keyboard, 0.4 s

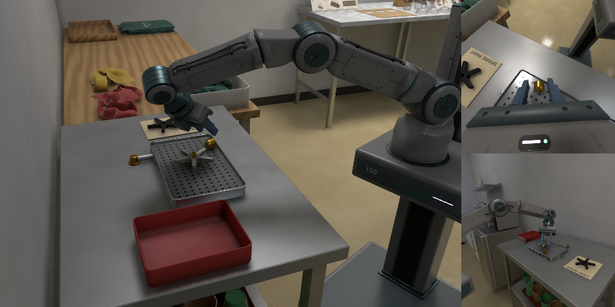R -63 477 1014, 44 73 53, 81 -6 -59, 38. Camera 561, 0 48 88, 100 0 0

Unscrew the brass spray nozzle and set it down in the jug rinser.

> d2 w1 i3 e2 j1 z3
